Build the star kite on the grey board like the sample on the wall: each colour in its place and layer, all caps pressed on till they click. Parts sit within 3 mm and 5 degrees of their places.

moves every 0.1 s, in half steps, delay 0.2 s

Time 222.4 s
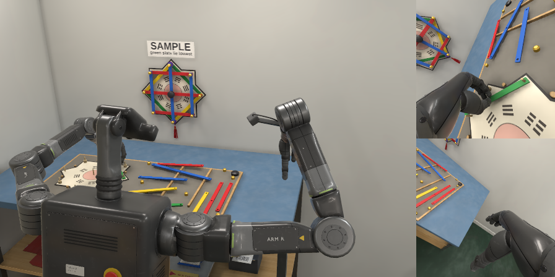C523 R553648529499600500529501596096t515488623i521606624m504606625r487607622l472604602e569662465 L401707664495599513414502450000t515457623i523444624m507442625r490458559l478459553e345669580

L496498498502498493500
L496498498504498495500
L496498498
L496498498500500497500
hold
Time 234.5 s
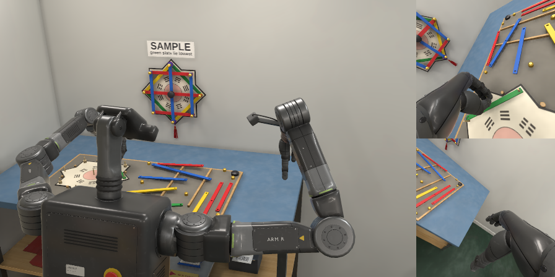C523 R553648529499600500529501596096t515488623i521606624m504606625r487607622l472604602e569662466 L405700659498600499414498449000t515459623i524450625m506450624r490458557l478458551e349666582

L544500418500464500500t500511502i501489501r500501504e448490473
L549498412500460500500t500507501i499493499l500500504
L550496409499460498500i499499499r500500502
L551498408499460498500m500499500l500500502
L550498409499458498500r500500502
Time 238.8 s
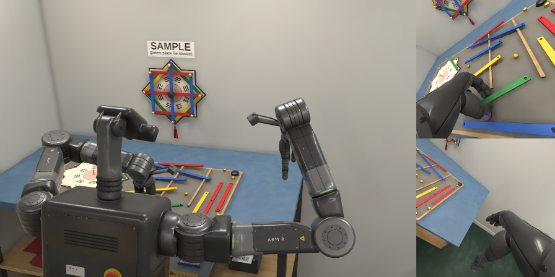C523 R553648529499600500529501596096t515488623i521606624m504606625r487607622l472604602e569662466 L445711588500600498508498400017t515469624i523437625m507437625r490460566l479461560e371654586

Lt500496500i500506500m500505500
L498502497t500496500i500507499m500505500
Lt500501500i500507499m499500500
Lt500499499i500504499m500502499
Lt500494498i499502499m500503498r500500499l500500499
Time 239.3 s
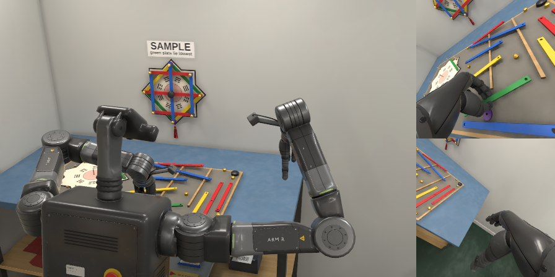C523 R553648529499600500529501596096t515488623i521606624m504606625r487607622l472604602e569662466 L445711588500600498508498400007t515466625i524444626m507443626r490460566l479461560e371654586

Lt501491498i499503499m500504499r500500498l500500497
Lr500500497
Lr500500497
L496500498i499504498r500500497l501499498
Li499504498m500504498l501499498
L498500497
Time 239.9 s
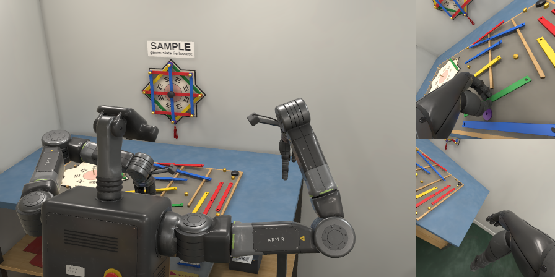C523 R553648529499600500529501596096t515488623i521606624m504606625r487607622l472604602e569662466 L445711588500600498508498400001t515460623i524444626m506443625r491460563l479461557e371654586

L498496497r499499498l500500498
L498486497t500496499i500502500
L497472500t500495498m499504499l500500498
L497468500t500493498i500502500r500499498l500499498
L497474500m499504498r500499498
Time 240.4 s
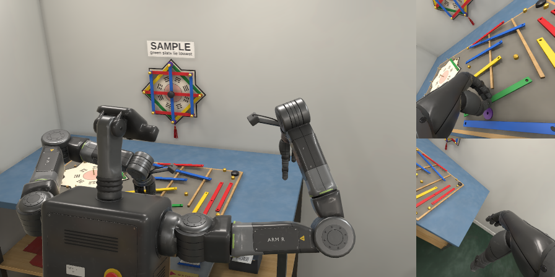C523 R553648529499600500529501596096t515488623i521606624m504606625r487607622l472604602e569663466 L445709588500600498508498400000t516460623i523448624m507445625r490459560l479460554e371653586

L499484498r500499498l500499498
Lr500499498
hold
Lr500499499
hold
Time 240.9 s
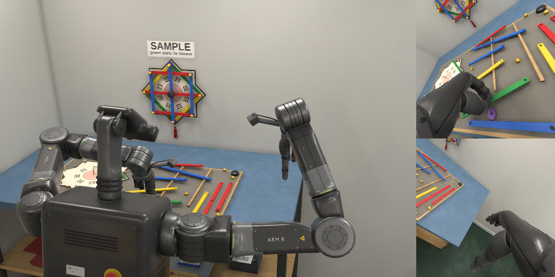C523 R553648529499600500529501596096t515488623i521606624m504606625r487607622l472604602e569662466 L445705588500600498508498400000t515459623i523449624m506444625r490458557l478458551e371651586

hold
L497482500e498484497
L496466501500502500500e491464492
L483458507502506499500e474454485
L467464516502512499500e450468482
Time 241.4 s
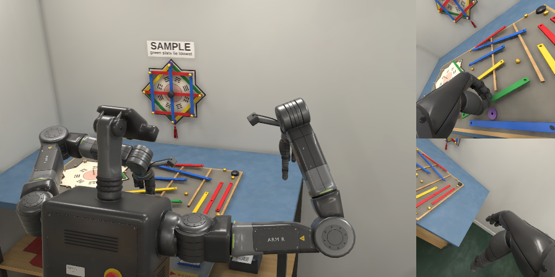C523 R553648529499600500529501596096t515488623i521606624m504606625r487607622l472604602e569662466 L445703588500600498508498400000t515459623i523449624m506444625r490457556l478458551e371650586

L445476533500520497500
L424490546502526496500
L409498555504532495500
L401498558504536495500
L399498559504538495500
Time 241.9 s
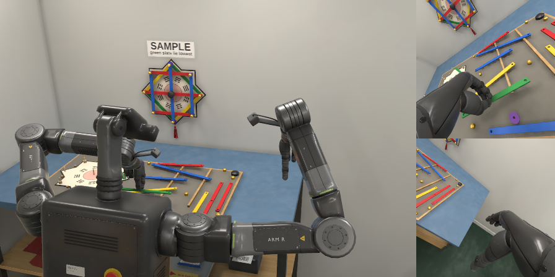C523 R553648529499600500529501596096t515488623i521606624m504606625r487607622l472604602e569662466 L430698597502600499489500401000t515459623i523449624m506444625r490457556l478458551e347648578

L398498560504538495500m500505498
L398498560504538495500
L399498562502538496500
L399498562501538494500
L399498562501538494500
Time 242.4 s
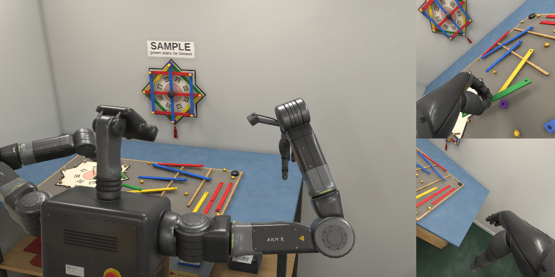C523 R553648529499600500529500596096t515488623i521606624m504606625r487607622l472604602e569662466 L405697613506600500458502409000t515459623i523449624m506444625r490457556l478458551e319659560

L399498562502538493500
L399498562504538495500
L399500562502538496500
L401498561501538494500e508500514
L403498561501538494500e518496524
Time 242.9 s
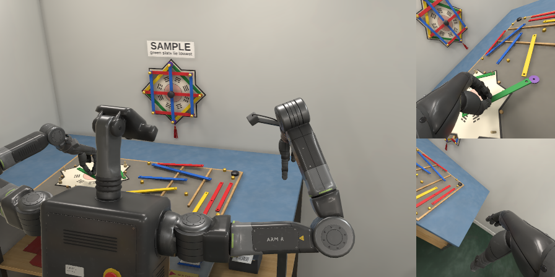C523 R553648529499600500529501596096t515488623i521606624m504606625r487607622l472604602e569662466 L380697629511599497431506428000t515459623i523449624m506444625r490457556l478458551e312663551

L408496557502536496500
L421502548500530497500
L440510534500522497500
L465516520500514500500
L483520510
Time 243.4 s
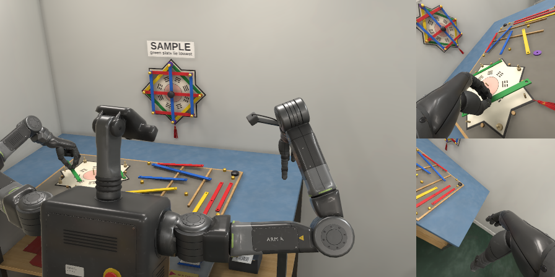C523 R553648529499600500529501596096t515488623i521606624m504606625r487607622l472604602e569662466 L360698641514599494415509448000t515459623i523449624m506444625r490457556l478458551e317663558

L494514502501502502500
hold
L500498497500500500500
hold
hold
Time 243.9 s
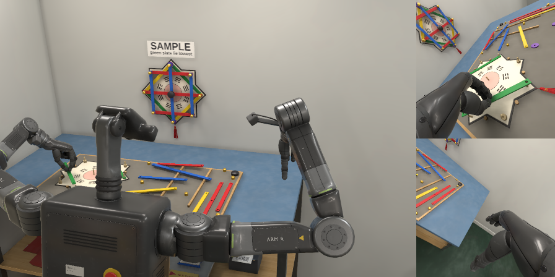C523 R553648529499600500529501596096t515488623i521606624m504606625r487607622l472604602e569662466 L357702643514599494413509452000t515459623i523449624m506444625r490457556l478458551e320664562

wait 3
L503496498
hold
L500498497
L499498498
hold
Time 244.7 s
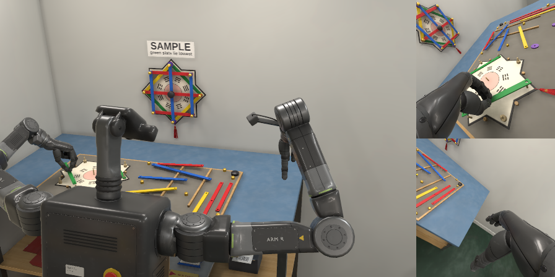C523 R553648529499600500529501596096t515488623i521606624m504606625r487607622l472604602e569662466 L357702643514599493413509452000t515459623i523449624m506444625r490457556l478458551e320664562

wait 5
L498498497502498496500
L498498497504496495500
L496498495505494494500
L498498494504494492500
L496498495504496492500
L498498497504496495500
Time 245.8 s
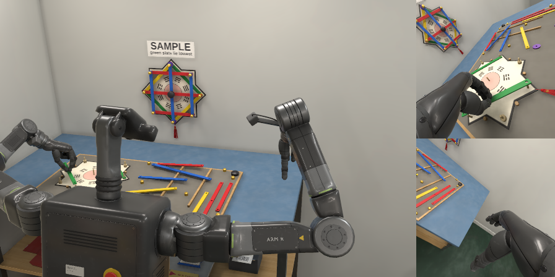C523 R553648529499600500529501596096t515488623i521606624m504606625r487607622l472604602e569662466 L357702643517598496414512450000t515459623i523449624m506444625r490457556l478458551e318665560

hold
L500498497502498499500
hold
hold
hold
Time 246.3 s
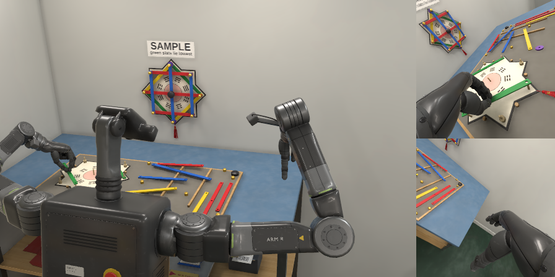C523 R553648529499600500529501596096t515488623i521606624m504606625r487607622l472604602e569662466 L357702643521598499416517448000t515459623i523449624m506444625r490457556l478458551e316666557

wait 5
L499502498
L499506498
L499508498
L499508498
L502508499499500498500
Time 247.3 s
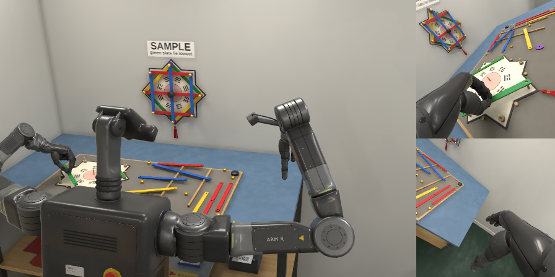C523 R553648529499600500529501596096t515488623i521606624m504606625r487607622l472604602e569662466 L357703643521598499416517448000t515459623i523449624m506444625r490457556l478458551e316666557

L502508499
L502508499
L499508498
L499506498
hold
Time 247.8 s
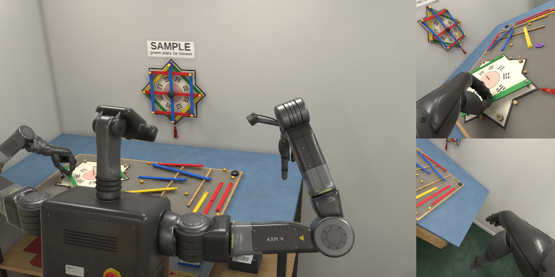C523 R553648529499600500529501596096t515488623i521606624m504606625r487607622l472604602e569662466 L357706643522598498417517448000t515459623i523449624m506444625r490457556l478458551e316667557

hold
hold
L500504497t501493497i499502499
L500508497
L500512497
L499510498
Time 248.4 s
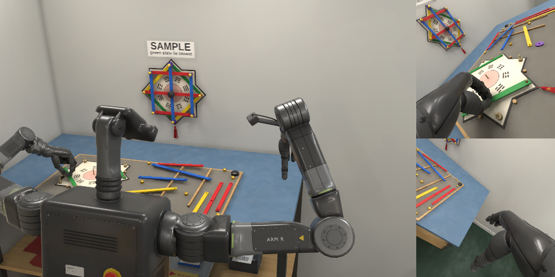C523 R553648529499600500529501596096t515488623i521606624m504606625r487607622l472604602e569662466 L357708643522598498417517448000t515459623i523449624m506444625r490457556l478458551e316668557

L499508498t501498499i500498500m500502498r500500502l500501501
Lt500505500i501492501m500497499r500503503l501502503
Lt500510501i501488501m500493500r500501505l501502507
Lt500511502m500492501r500501504
Lr500500503
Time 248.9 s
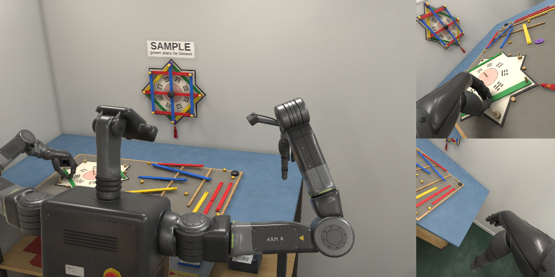C523 R553648529499600500529501596096t515488623i521606624m504606625r487607622l472604602e569662466 L357710643522598498417517448006t515463623i523442625m506441624r490459560l479461555e316668557

Lm500498500r500500502l500500502
Lt500501500r500500502l500500502
L502494499i500499500r500500502
L502482499r500500502
L502466499r500500502
L512458503500502503500
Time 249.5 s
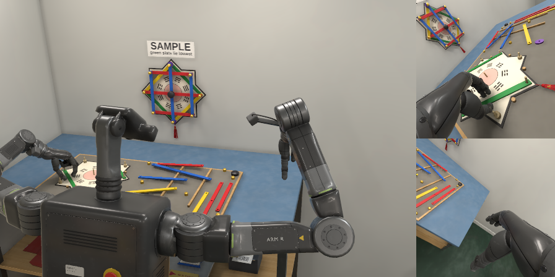C523 R553648529499600500529501596096t515488623i521606624m504606625r487607622l472604602e569662466 L357709643522598498417517448019t515471624i524436625m506436625r490459564l479461560e316668557

L529458509501502504500t500499500i500501500m500501500e515482517
L556472519500502510500t500495499m500502500l500500499e527482530
L579486526501502514500t500499500m500501500e537482537
L596496533501504519500e552484551
L604496537501504519500e564482557
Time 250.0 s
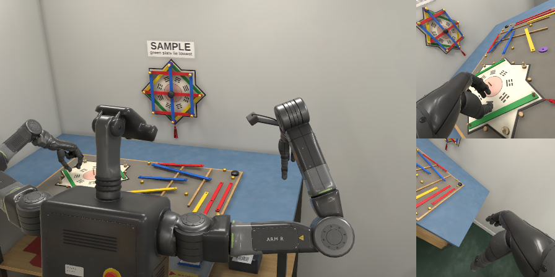C523 R553648529500600500529501596096t515488623i521606624m504606625r487607622l472604602e569662466 L367701646515599498415512449015t515468624i524437625m506438625r490459566l478461559e322664563

L603498536503504518500l500500501e570482558
L598502532503504518500e572484551
L575516524502502513500e560494538
L552532517502502509500e545504527
L523538508
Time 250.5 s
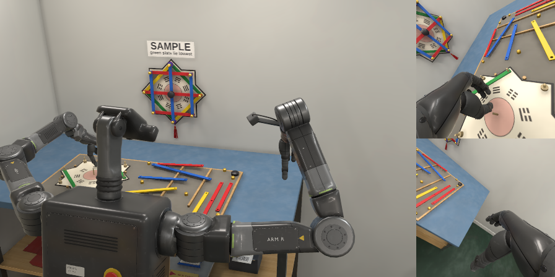C523 R553648529499600500529501596096t515488623i521606624m504606625r487607622l472604602e569663466 L389702655501600498412500452017t515469624i524437625m506437625r490459566l478461560e335661574

L508530504501500502500
L500516500
L500510497
L499508498
L499506498
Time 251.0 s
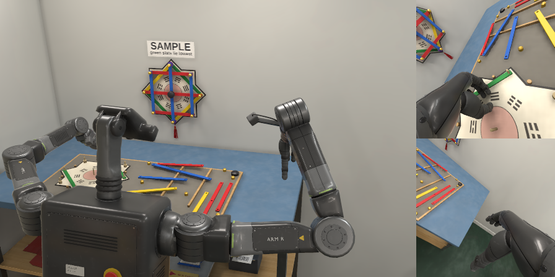C523 R553648529499600500529501596096t515488623i521606624m504606625r487607622l472604602e569662466 L394709657498600499412498452017t515469624i524437625m506437625r490459566l478461560e341662578

L499504498
L499502498
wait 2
L499490498i500500501
L499476498
L502454499
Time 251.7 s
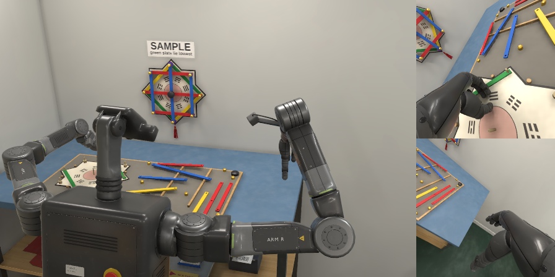C523 R553648529499600500529501596096t515488623i521606624m504606625r487607622l472604602e569662466 L394711657498600499412498452017t515469624i524437625m506437625r490459566l478461560e341663578

L506444501
L515450507
L524466512
L527484513
L525496511
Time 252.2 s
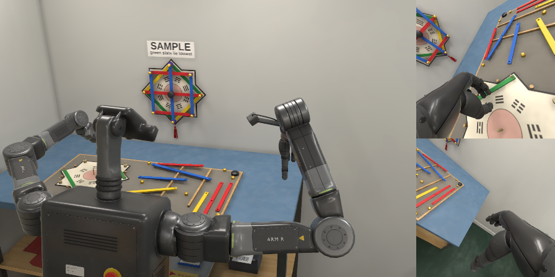C523 R553648529499600500529500596096t515488623i521606624m504606625r487607622l472604602e569662466 L395701657498600499412498452017t515469624i524437626m506437625r490459566l478461560e343660579

L523510511i500500499
L521522512
L515526507
L507520502
L500510500
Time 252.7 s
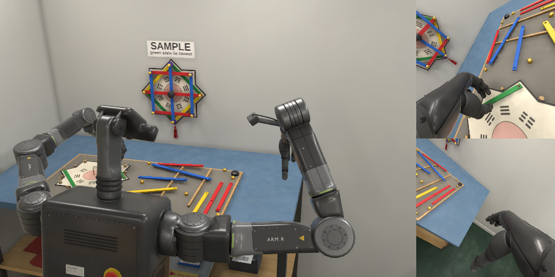C523 R553648529499600500529501596096t515488623i521606624m504606625r487607622l472604602e569662466 L402703661498600499412498452017t515469624i524437625m506437625r490459566l478461560e351661582

hold
L498500497
hold
hold
hold
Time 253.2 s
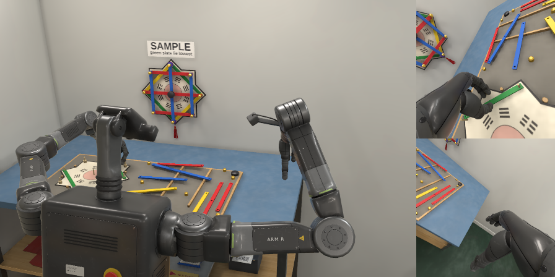C523 R553648529499600500529501596096t515488623i521606624m504606625r487607622l472604602e569662466 L403705661498600499412498452017t515469624i524437625m506437625r490459566l478461560e350661582

hold
L499506498e503496500
L499514498
L499518498
L499520498
L499520498m500498501
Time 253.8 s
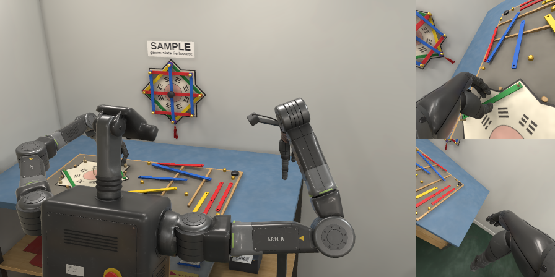C523 R553648529499600500529501596096t515488623i521606624m504606625r487607622l472604602e569662465 L403707661498600499412498452017t515469624i524437625m506438625r490459566l478461560e350661582

L498520501
Lm500494502
Lt500495500i500504500m500501502
Lm500501502
Lt500495500m500502502
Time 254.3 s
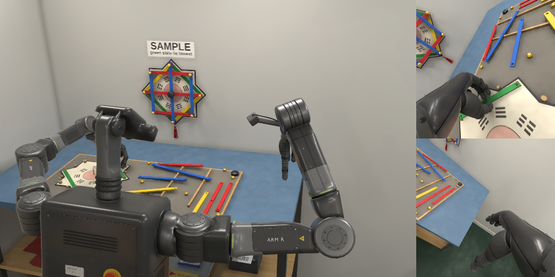C523 R553648529499600500529500596096t515488623i521606624m504606625r487607622l472604602e569662466 L403709661499600500412499452013t515469624i524438625m506443624r490459566l478461560e350663582

Lt500495500i500504500m500503501
Lt500495500i500504500m500503501
Lt500495500i500504500
Lt500495500i500504500
Lt500499500i500504500
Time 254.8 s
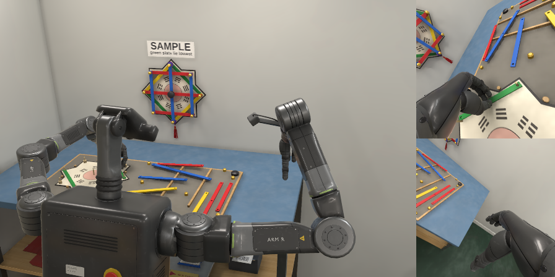C523 R553648529499600500529501596096t515488623i521606624m504606625r487607622l472604602e569662466 L404710662499600499412499452000t515461625i524444625m506449624r490459566l478461560e351663582

Li500504500
Lt500494498i499501499m500501500l501500499
Lt501489497i499502499m500503499r500500497l501500497
Lt501487496i499502499m499504499
Lr500500497l501500497
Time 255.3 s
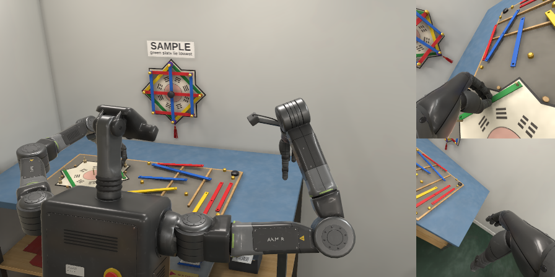C523 R553648529499600500529501596096t515488623i521606624m504606625r487607622l472604602e569662466 L403710661498600499412498452000t515459625i523448625m506450624r490459565l479461559e350663582

Lr500500497l501500497
hold
Lr500500497l500500498
L499502498r500500497l500500498
hold
L499500498r500499497l500499498
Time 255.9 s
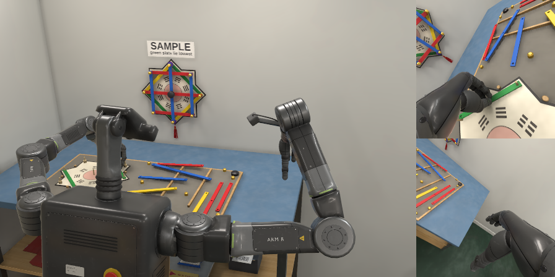C523 R553648529499600500529501596096t515488623i521606624m504606625r487607622l472604602e569662466 L403710661498600499412498452000t516458625i523447625m505451624r490460560l479461554e350663582

L499498498500502500500
L499496498
Lm500503498r499499499l500499499
L498494497t500493498i500502499m500502499r499498499
L498492497r499499501l500499500
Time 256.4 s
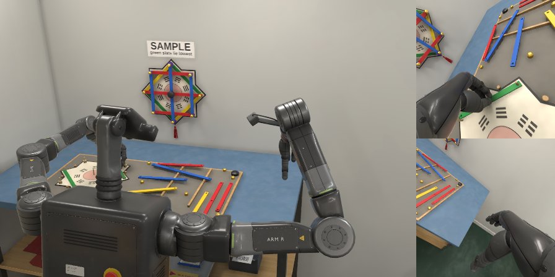C523 R553648529499600500529501596096t515488623i521606624m504606625r487607622l472604602e569662466 L403710661498600499412498453000t516457624i523447625m505451625r491459557l479460552e351663582

L499490498l500500501
L499492498t500492497i499503499
L499494498t500491496m500504498
Lt500490496i499504498r500500499l500500499
L499496498
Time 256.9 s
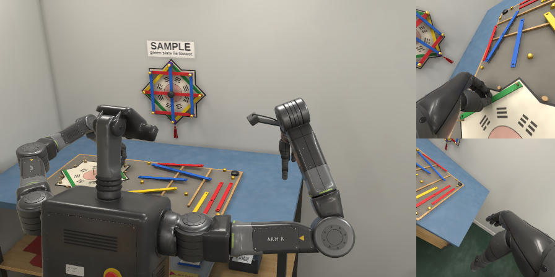C523 R553648529499600500529501596096t515488623i521606624m504606625r487607622l472604602e569662465 L403708661498600499412498453000t516457624i524447625m506450625r490458558l478459552e351662582

Lr500499498l500499499
hold
hold
L499488498t500490497
L499476498t501490496m500505498
L499462498502500499500i499504499
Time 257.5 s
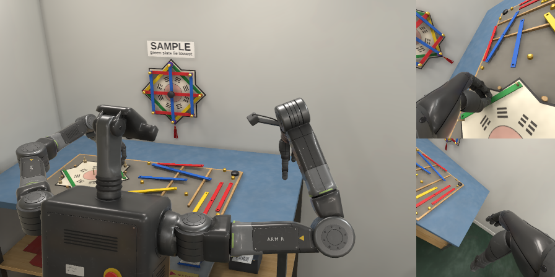C523 R553648529499600500529501596096t515488623i521606624m504606625r487607622l472604602e569662465 L403708661498600499412498453000t516456624i524448625m506450625r490457556l478458551e351662582

L499458498502500496500
L498464497t500490496
L496474498
hold
hold
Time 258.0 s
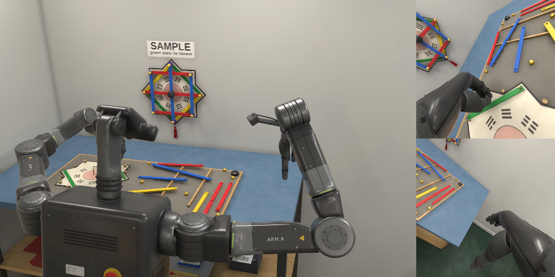C523 R553648529499600500529501596096t515488623i521606624m504606625r487607622l472604602e569662465 L403700661500600500412500453000t516456624i524448625m506451625r490457556l478458551e350659582

hold
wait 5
Lt500491497i499501499m499504498
Lt499505501i501489503m499509490
Lt499523504i499470504m499513474r500501502l501501501
Lt497546501i494455500m501509458r500501503l501502503
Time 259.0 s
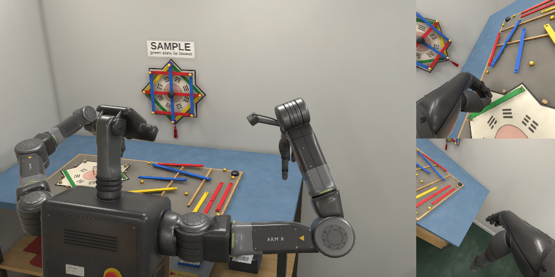C523 R553648529499600500529501596096t515488623i521606624m504606625r487607622l472604602e569662465 L403699661500600500412500453000t516457624i524445626m505452623r490457556l478458551e350659582

Lt498540500i494464497m501500463r500502505l501502506
Lt500531497i495475495r500502508l500501504
Lt502519496i496489497
Lt501511497m500498497l500500502
Lm500498497
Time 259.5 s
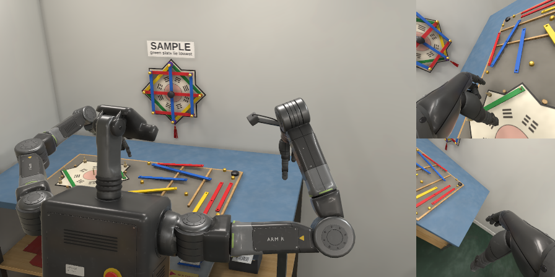C523 R553648529499600500529501596096t515488623i521606624m504606625r487607622l472604602e569662465 L403699661500600500412500453065t515507625i517395624m506459578r490460565l478460556e350659582

B503503500
Lm500499499l501500501 B510513500
B519526499
B526536499
Ll500501501 B528538500
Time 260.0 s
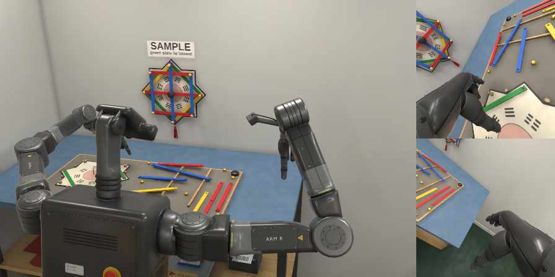C523 R550649533499600500529500596096t515488623i521606624m504606625r487607622l472604602e565662471 L400698666499600500412500453071t515512623i516395624m506457575r490460566l479460558e347659587

B524533500
B515520500
hold
hold
hold
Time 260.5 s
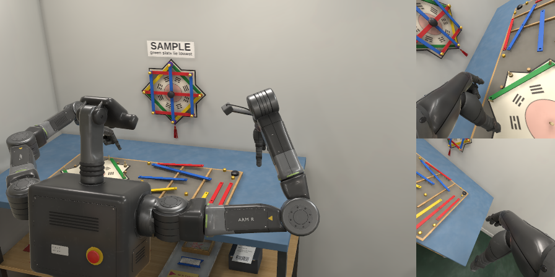C523 R538648550500600499529501596096t515488623i521606624m504606625r487607622l472604602e555662484 L388700682500600499412500453071t515512623i516395624m506457575r490460566l478461559e337659601

hold
hold
hold
hold
hold
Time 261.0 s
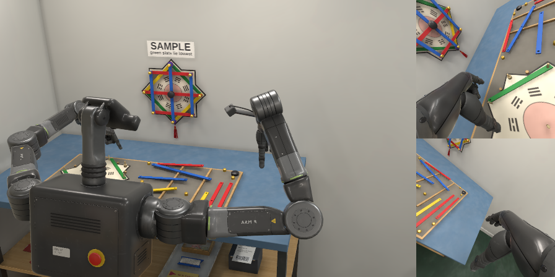C523 R539648548499600499529501596096t515488623i521606624m504606625r487607622l472604602e555662484 L389699680500600500412500453071t515512623i516395624m506457575r490460566l478461559e337659601

hold
hold
hold
L499498498
hold
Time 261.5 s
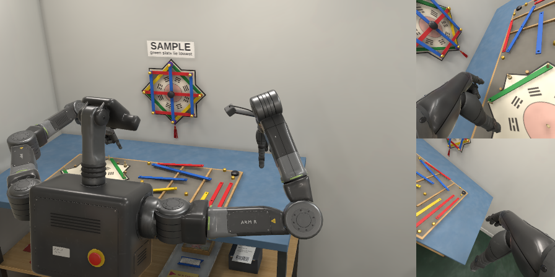C523 R539648548499600500529501596096t515488623i521606624m504606625r487607622l472604602e555662484 L389699680500600500412500453071t515512623i516395624m506457575r490460566l478461559e337659601

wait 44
L509504498500502500500t500492502i500503501
L518508501500506500500t500486501i500508501
L524510502500508500500t500485500i499512501
L518508501502506499500t500488495i500510500
L512504499t500489488i500506498
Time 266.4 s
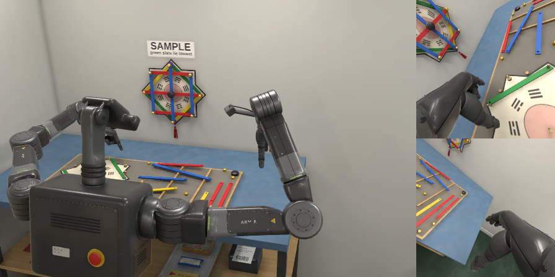C523 R539648548499600500529501596096t515488623i521606624m504606625r487607622l472604602e555662484 L392701680500600500410500456054t515499624i515404627m506457575r490460566l478461559e340660602

L502500499500502500500t501489484i500507490
L499498498t501491487i501511483
L499500498500500500500t501489493i501510484
L499510498t501490498i501510491
L499524498t501490499i501510497
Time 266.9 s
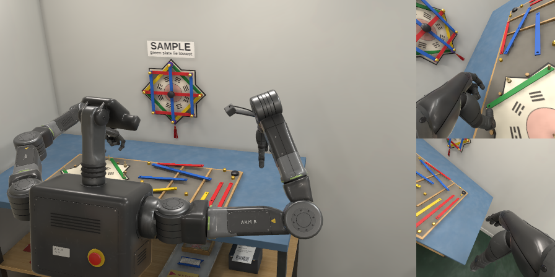C523 R539648548499600500529501596096t515488623i521606624m504606625r487607622l472604602e555662484 L394701681500600500410500457031t517484608i516420613m506457575r490460566l478461559e341660602

L498536497i501511500
L499540498t499503499i500501499m500500499
L497534500t499506500i500501500m500499500
L499524498t499502500i500502500m500499500
L499512498t500497500m500500501
